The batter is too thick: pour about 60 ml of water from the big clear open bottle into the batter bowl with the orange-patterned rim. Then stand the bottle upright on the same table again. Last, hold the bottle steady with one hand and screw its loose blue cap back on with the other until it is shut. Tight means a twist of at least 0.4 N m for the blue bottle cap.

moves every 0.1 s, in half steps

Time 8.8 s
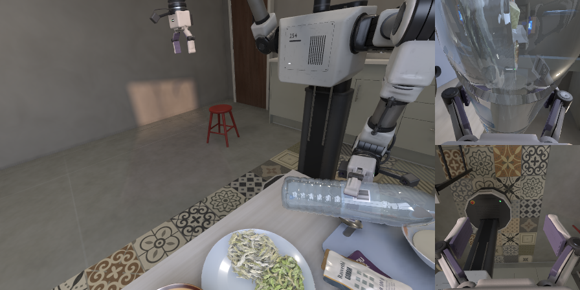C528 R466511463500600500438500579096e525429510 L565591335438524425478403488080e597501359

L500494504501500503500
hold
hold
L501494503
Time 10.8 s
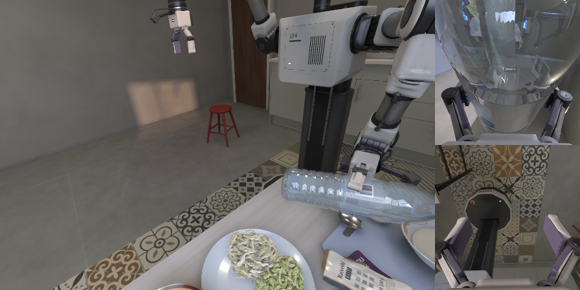C528 R467511463500600500438500579096e525429510 L565586335436521426488402483080e600499358

L501482503505500509500
hold
hold
hold
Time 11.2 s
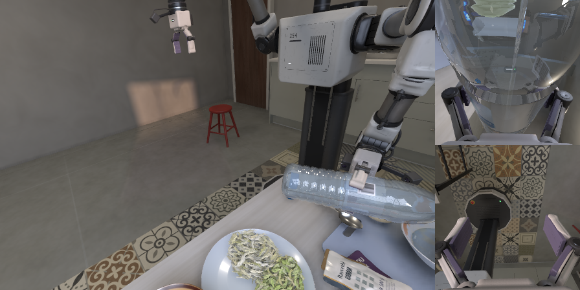C528 R467511463500600500438500579096e525429510 L565585335436520426491402481080e601498357

hold
hold
hold
hold
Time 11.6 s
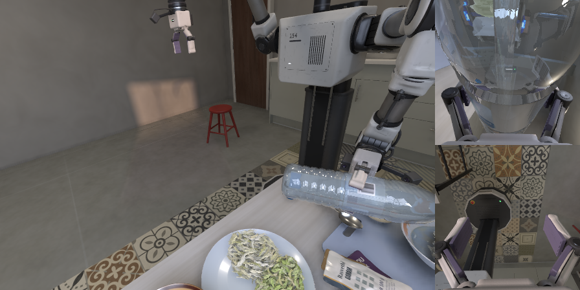C528 R467511463500600500438500579096e525429510 L565585335436520426490402482080e601498357

hold
L501504503496500494500
L501516503493500486500
L500522504490500478500
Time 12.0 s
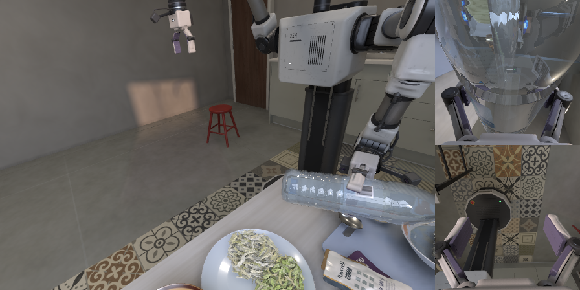C528 R467511463500600500438500579096e525429510 L565588335437522426484403485080e599499358

L500518504488500473500
L495494506485500469500
L490472509483500468500
L480458511481502469500
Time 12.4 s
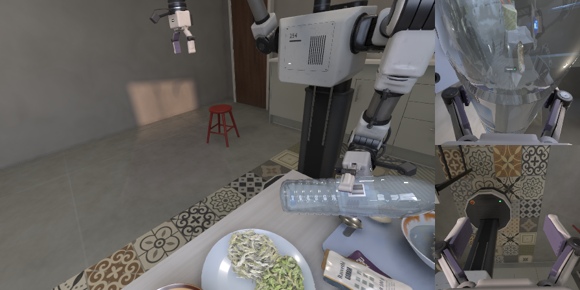C528 R467511463500600500438500579096e525429510 L564587335443527423461408497079e594497361

L474454515479502473500
L467454516478504475500
L460456517477506472500
L454460519479506473500
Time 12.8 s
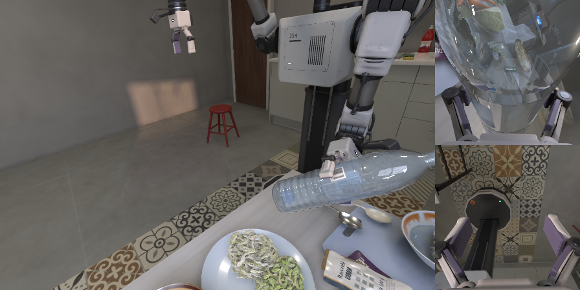C528 R466511463500600500438500579096e525429510 L556579338446526420441420513079e585488368

L449462521479506473500
L446466522479506473500
L444468523479506473500
L443472525481508474500
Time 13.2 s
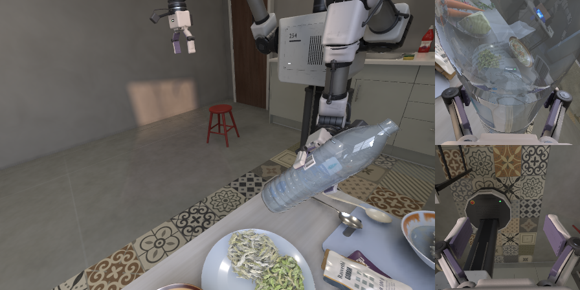C528 R466511463500600500438500579096e525429510 L545574342448524418427438528079e573482382

L440474526482508472500
L438478527482508472500
L437482529482510472500
L437486529482510472500
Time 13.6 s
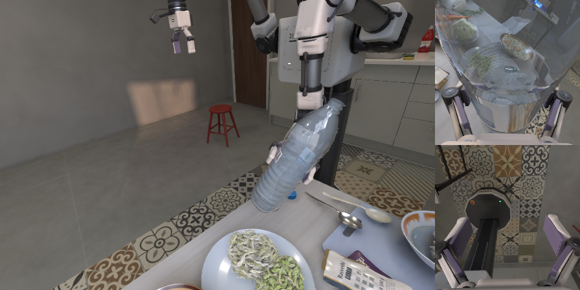C528 R466511463500600500438500579096e525429510 L534571346449524417418457539079e563479397

L438490527483510470500
L438496527483510468500
L439506528483510468500
L444522527485510469500
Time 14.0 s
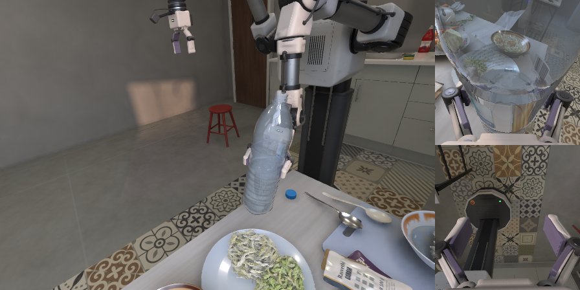C528 R466511463500600500438500579096e525429510 L519572352449524417414487549079e556481410

L449534525486510472500
L466536518493508482500
L487534510497504492500
L501524503
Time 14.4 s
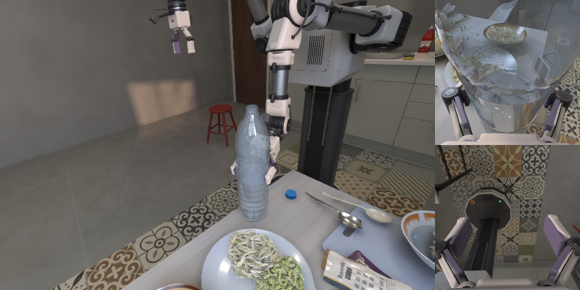C528 R466511463500600500438500579096e525429510 L513580355449525418415500553079e553488413

L504514500
L504504502
hold
hold
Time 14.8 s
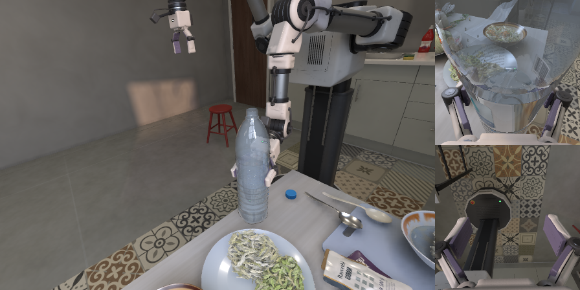C528 R466511464500600500438500579096e525429510 L512581355449525418415500553079e553491412

hold
hold
hold
hold
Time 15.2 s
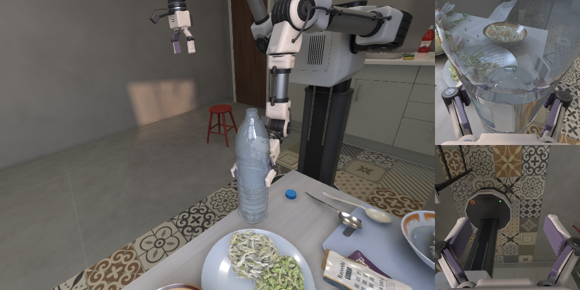C528 R466511464500600500438500579096e525429510 L512581355449525418415500553079e553490412

hold
hold
hold
hold
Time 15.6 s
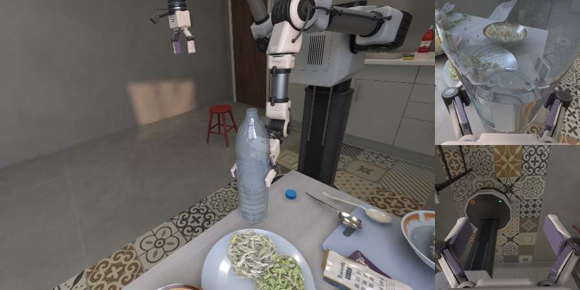C528 R466511464500600500438500579096e525429510 L512581355449525418415500553079e553490412

hold
hold
hold
hold
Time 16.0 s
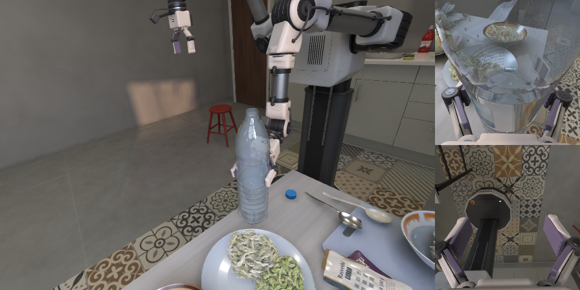C528 R466511464500600500438500579096e525429510 L512581355449525418415500553079e553490412

hold
hold
hold
hold
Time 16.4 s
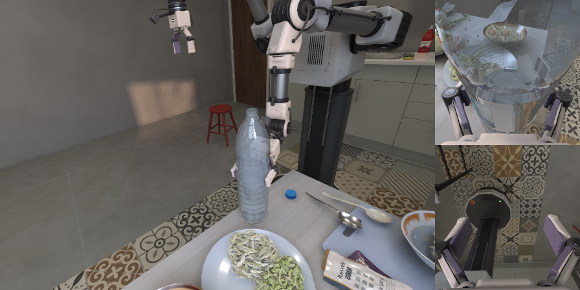C528 R466511464500600500438500579096e525429510 L512581355449525418415500553079e553490412

hold
L504502502501500498517
hold
hold
